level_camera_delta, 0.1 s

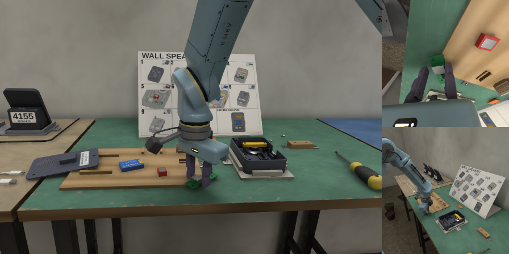R 12 267 483, 0 100 0, -71 0 71, 34. Base. Camera 1091, 1 31 95, 100 -3 0

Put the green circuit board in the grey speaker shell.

R500500500500500500466 B500500500
